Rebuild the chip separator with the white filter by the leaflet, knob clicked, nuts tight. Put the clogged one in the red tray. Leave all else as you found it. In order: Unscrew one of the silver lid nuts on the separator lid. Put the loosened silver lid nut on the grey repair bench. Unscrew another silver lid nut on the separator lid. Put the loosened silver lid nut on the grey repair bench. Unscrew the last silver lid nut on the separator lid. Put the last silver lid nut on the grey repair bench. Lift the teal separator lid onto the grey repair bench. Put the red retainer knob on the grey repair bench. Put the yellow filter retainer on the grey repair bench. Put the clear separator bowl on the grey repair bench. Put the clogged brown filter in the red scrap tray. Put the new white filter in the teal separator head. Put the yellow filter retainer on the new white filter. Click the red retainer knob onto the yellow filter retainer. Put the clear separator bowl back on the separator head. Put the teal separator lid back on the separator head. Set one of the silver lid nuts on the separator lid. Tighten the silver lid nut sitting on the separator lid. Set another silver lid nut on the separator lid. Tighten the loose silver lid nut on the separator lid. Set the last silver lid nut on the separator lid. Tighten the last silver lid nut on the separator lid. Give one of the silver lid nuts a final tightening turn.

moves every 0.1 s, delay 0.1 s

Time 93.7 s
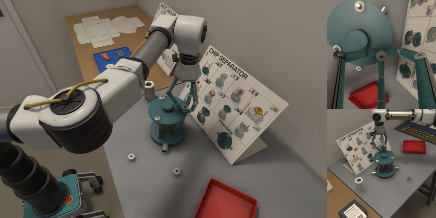C546 R513638380500600500598500520022t500483698i515509699m485508699e454571309

R498498501500417500500
R498498501500417500500
R498498501500417500500e501503503
R498498501499417500500
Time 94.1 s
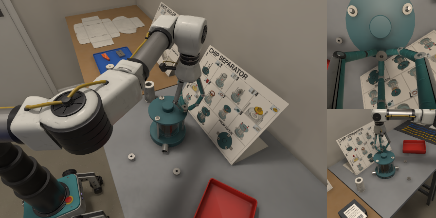C546 R513638380500600500546500589022t500483698i515509699m485508699e454572309

R498498501499417500500e500500504
R498497501499417500500
R498498500500417500500
R498498500500417500500e500502501
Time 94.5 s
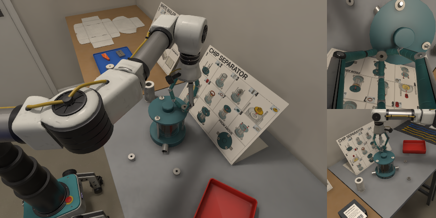C546 R513637380500600500459500591022t500483698i515509699m485508699e454572309

R498498500500417500500
R498498500500417500500
R498498500500417500500e500501501
R498498500500417500500i480484491m524489490
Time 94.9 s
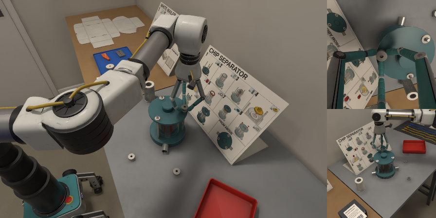C546 R513637380500600500401500514022t500483698i515509699m485508699e454573309

R498497500500417500500
R498498500500417500500e500502501
R498498500500421500500
R498498500500442499500
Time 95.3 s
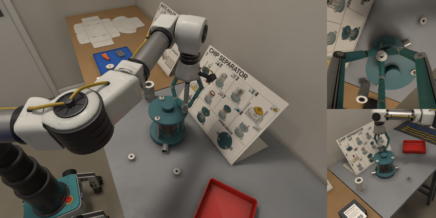C546 R513637380500600500425500433022t500483698i515509699m486509699e454573309

R499498500500466499500
Rt500514496i483486493m520491493
R499498500500495500500t500511497i487488494m516493494
hold
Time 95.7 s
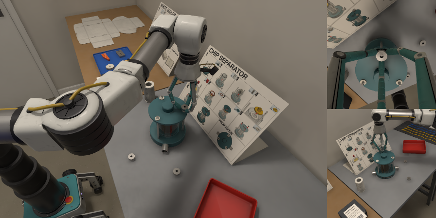C546 R513637380500600500440500420022t500482698i515509699m485509699e454573309

Rt500513496i484487493m519491493
Rt500515495i481486492m521489492
Rt500512496i485489494m517491494
R499498500500501500500t500504499i495496498m506497498
R499497500500502500500t500499500i501500500m499500500
R498498500500503500500t500499500i501501500m499501500
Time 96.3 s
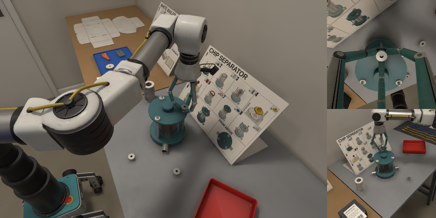C546 R513637380500600500440500420023t500482699i516509699m485509699e454573309

R498498501500508500500t500498500i502501500m499501500
R498498501500528500500t500498500i502501500m499501500e499497501
R498499501500551500500t500495500i505502500m495503500
R498499501500569499500i505502500
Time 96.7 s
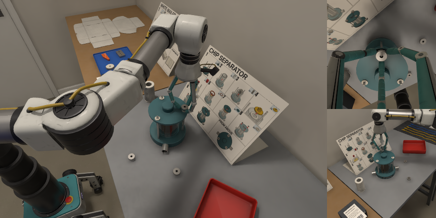C546 R513637380500600500423500437031t500478699i519511699m482511699e454573309

R498499501500577499500t500496500i504502500m496502500
R498499500500580500500t500498501e500501500
R499498500500581500500
R499498500500582500500e500498502
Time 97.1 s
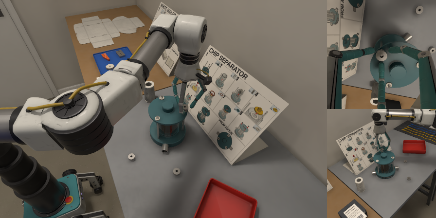C546 R513637380500600500401500515039t500474700i523513699m478513699e454573309

R498498501500582500500
R498498501500582500500e500496503
R498499501500582500500
R498499500500582500500
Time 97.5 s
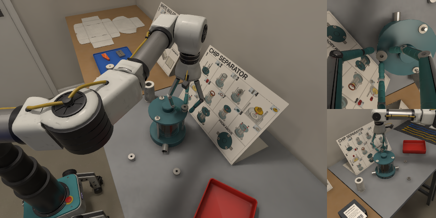C546 R513637380500600500440500580039t500474700i523513699m478513699e454572309

R498499500500581500500
R498499500500581500500e500498501
R498498500500582500500
R499498501500582500500
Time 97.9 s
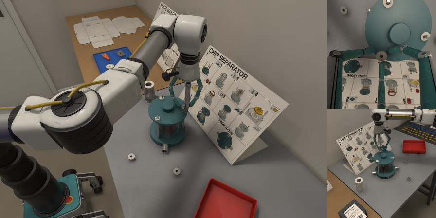C546 R513637380500600500523500597039t500474700i523513699m478513699e454571309

R499498501500582500500
R499499501500582500500e500498503
R498499500500582500500
R498498500500582499500
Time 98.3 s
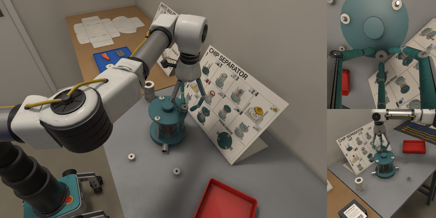C546 R513637380500600500590500543039t500474700i523513699m478513699e454571309

R497498500500581499500
R498499500500581500500e500499501
R498499500500578500500
R499499501500558500500
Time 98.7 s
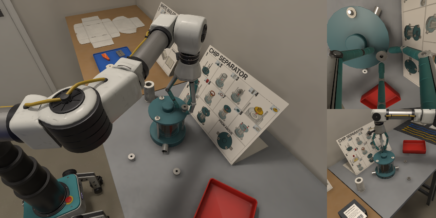C546 R513637380500600500586500449039t500474700i523513699m478513699e454570309

R498499501
hold
hold
hold
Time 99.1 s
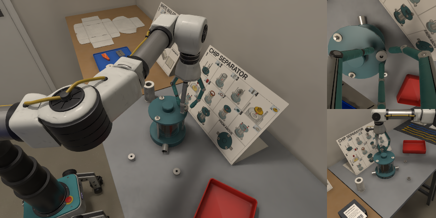C546 R513637380500600500568500427039t500474700i523513699m478513699e454570309

hold
Rt500504500i498500501m502498500
Rt500506500i496498501m504497500
Rt500506500i496498500
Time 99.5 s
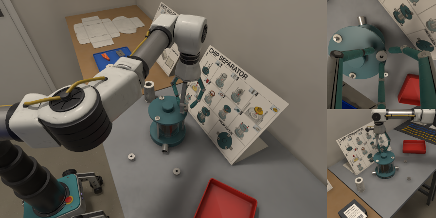C546 R513637380500600500568500426034t500477700i521512700m479512699e454570309

Rt500505500i495497500m504498500
Rt500502499i498499499m502499499
Rt500507498i492495498m508496498
R499498500500496500500t500513495i484491494m516491494
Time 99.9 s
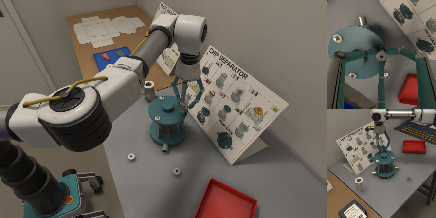C546 R513637380500600500568500426025t500482699i517510699m483510699e454570309

R499498500500476500500t500519493i476486490m523487490
R499498500500452500500m523487491e500502501
R498498500500432500500i478487491m523488491
R498497500500423500500i479487491e500502501
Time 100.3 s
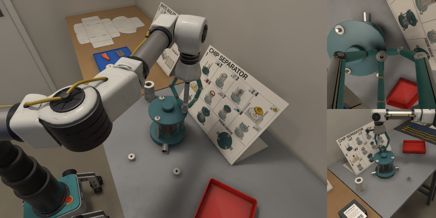C546 R513637380500600500591500458022t500483698i515509699m484508698e454571309

R499497500500419500500
R499498500500418500500e499501500
R499498500500417500500
R499498500500417500500
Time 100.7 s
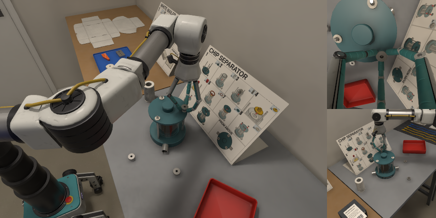C546 R513637380500600500590500543022t500483698i515509699m484508698e454571309

R499498501500417500500e500503502
R499498501500417500500
R499498501500417500500e500499503
R499498501500417500500
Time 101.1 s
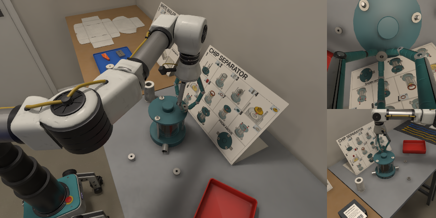C546 R513637380500600500513500599021t500483698i515509699m484508698e454572309

R498498501500417500500
R498498501500417500500
R498498501500417500500e500501502
R498498501500418500500
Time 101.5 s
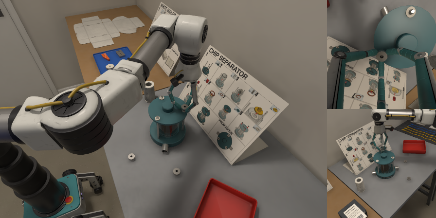C546 R513637380500600500439500579021t500484698i515509699m484508698e454572309

R498497501500418499500i479486491m523489491
R498498501500417499500
R498498501500417499500e500501500
R498498501500417500500
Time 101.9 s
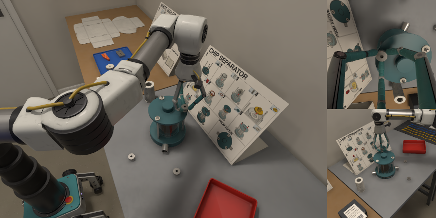C546 R513637380500600500400500502021t500483698i515509699m485509698e454573309

R498497501500417500500
R498498500500421500500
R498498500500442500500e500502501
R498498500500466499500
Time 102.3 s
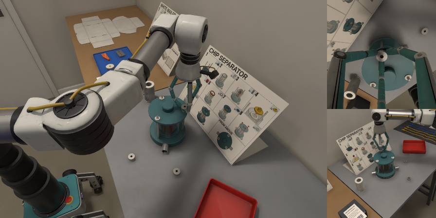C546 R513637380500600500431500428021t500484698i515509699m485509698e454573309

hold
hold
Rt500517495i478487491
hold
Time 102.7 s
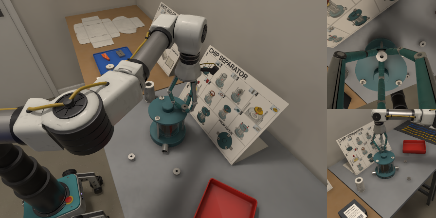C546 R513637380500600500441500419022t500483699i515509699m485509698e454573309

Rt500513496i483490493m518491493
R498497500500501500500t500504498i494497498m506497498
R498497500500502500500t500499500i501500500m499500500
R498498500500504500500t500499500i501500500m499501500
R498498500500509500500t500499500i501501500m499501500
R498498500500528500500t500498500i502501500m499501500
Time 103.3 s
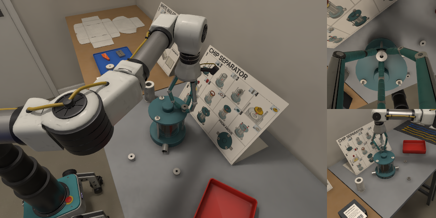C546 R513637380500600500438500422026t500481699i517509699m483510699e454573309

R498499501500551500500t500495500i505503500m496502500e500499502
R498499501500568500500t500494500m496503500
R498499501500577500500m496502500
R498498501500580500500t500498501m498501501e500499502
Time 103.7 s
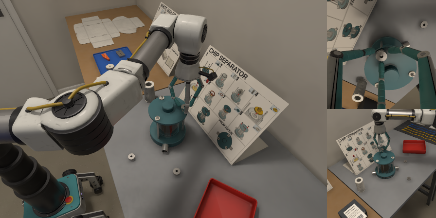C546 R513637380500600500404500472037t500475699i522512699m479513699e454573309

R498499500500581500500i501501501
R499499500500582500500
R499499500500582500500e500499502
R499498500500582500500
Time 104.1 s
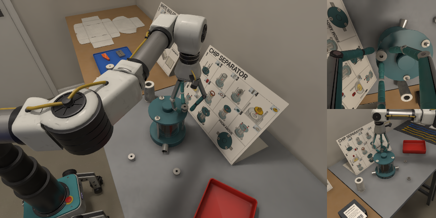C546 R513637380500600500417500556039t500474700i523513700m477513700e454573309

R498498501500582500500t500499500
R498498501500582500500e500497503
R498499501500582500500
R498499500500582500500
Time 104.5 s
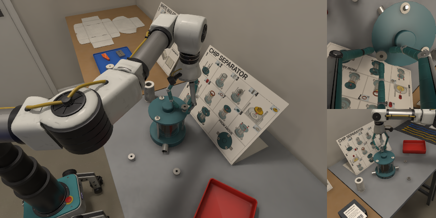C546 R513637380500600500502500600040t500473700i523513700m477513700e454572309

R498499500500582500500
R498499500500581500500e500500501
R499498500500581500500
R499498501500582500500
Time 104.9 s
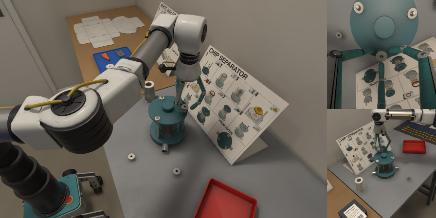C546 R513637380500600500571500571040t500473700i523513700m477513700e454571309

R498498501500582500500e499496501
R498499501500582500500
R498499500500582500500
R498499500500582499500
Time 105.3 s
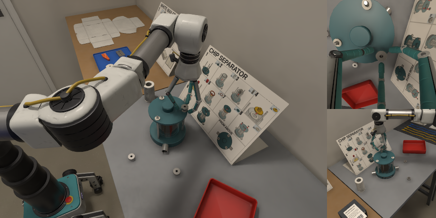C546 R513637380500600500599500490040t500473700i523513700m477513700e454570309

R498499500500578499500e500498500
R498499500500557499500
R498498501500533500500
hold
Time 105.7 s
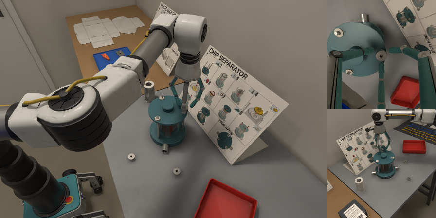C546 R513637380500600500571500429040t500473700i523513700m477513700e454570309

R499499501500505500500
hold
hold
hold
Rt500503500i497498500m503498500
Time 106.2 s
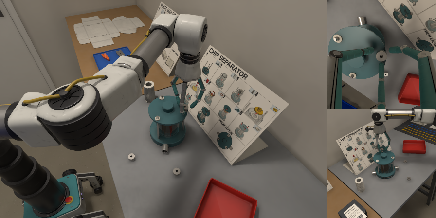C546 R513637380500600500567500426040t500473700i523513700m478513700e454570309

Rt500506500i495497500m505497500
Ri495497500
Rt500506500i495497500m505497500
Rt500504499i495497499m504498499
Rt500510497i488493496m512493496
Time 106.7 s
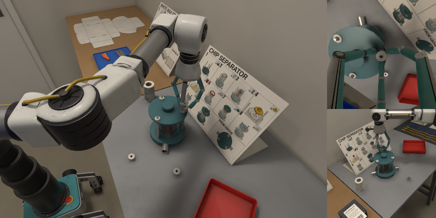C546 R513637380500600500567500426026t500480700i517510700m483510700e454570309

Rt500515494i481489492m519489492
Rt500515495i481489492m520489492
R498498500500496500500t500515495i481489492m520488492
R498498500500475500500t500512497i485491494m516490494
R498498500500451500500
